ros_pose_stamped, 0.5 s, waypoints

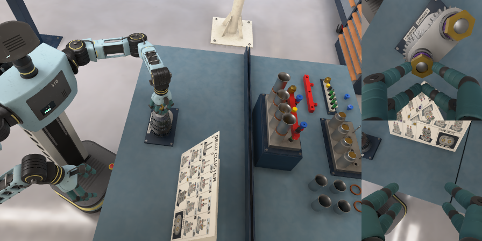R 501 -218 1165, 37 34 -86, 66 -75 -1, 70, tips 19 -43 130, 19 43 131, -19 43 131, -19 -42 131. L 512 247 1078, 1 0 -100, 44 90 0, 26, tips 19 21 131, 19 -21 131, -19 -6 126, -19 7 126. Base. Camera 930 -373 2113, -25 49 -83, 87 50 3
right_pose: {position: {x: 0.5015, y: -0.2179, z: 1.1648}, orientation: {x: -0.903, y: -0.340, z: -0.243, w: 0.096}}
right_gripper: {position: 0.0697}
right_thumb: {thumb_x: 0.0186, thumb_y: -0.0429, thumb_z: 0.1304}
right_index: {index_x: 0.0186, index_y: 0.0430, index_z: 0.1309}
right_middle: {middle_x: -0.0186, middle_y: 0.0426, middle_z: 0.1309}
right_ring: {ring_x: -0.0186, ring_y: -0.0424, ring_z: 0.1308}
left_pose: {position: {x: 0.5123, y: 0.2467, z: 1.0779}, orientation: {x: 0.228, y: 0.974, z: -0.001, w: 0.003}}
left_gripper: {position: 0.0261}
left_thumb: {thumb_x: 0.0187, thumb_y: 0.0215, thumb_z: 0.1307}
left_index: {index_x: 0.0186, index_y: -0.0208, index_z: 0.1308}
left_middle: {middle_x: -0.0186, middle_y: -0.0062, middle_z: 0.1264}
left_ring: {ring_x: -0.0186, ring_y: 0.0067, ring_z: 0.1265}
base: {forward: 0.0000, left: 0.0000, turn_left: 0.000}

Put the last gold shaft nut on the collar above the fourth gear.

right_pose: {position: {x: 0.5023, y: -0.2176, z: 1.1647}, orientation: {x: -0.904, y: -0.339, z: -0.243, w: 0.097}}
right_gripper: {position: 0.0701}
right_thumb: {thumb_x: 0.0186, thumb_y: -0.0436, thumb_z: 0.1304}
right_index: {index_x: 0.0186, index_y: 0.0439, index_z: 0.1309}
right_middle: {middle_x: -0.0186, middle_y: 0.0424, middle_z: 0.1309}
right_ring: {ring_x: -0.0186, ring_y: -0.0435, ring_z: 0.1308}
left_pose: {position: {x: 0.4965, y: 0.2342, z: 1.0761}, orientation: {x: 0.749, y: 0.663, z: -0.002, w: 0.004}}
left_gripper: {position: 0.0113}
left_thumb: {thumb_x: 0.0184, thumb_y: 0.0075, thumb_z: 0.1264}
left_index: {index_x: 0.0186, index_y: -0.0001, index_z: 0.1230}
left_middle: {middle_x: -0.0186, middle_y: -0.0016, middle_z: 0.1245}
left_ring: {ring_x: -0.0186, ring_y: 0.0021, ring_z: 0.1242}
base: {forward: 0.0001, left: 0.0000, turn_left: 0.000}
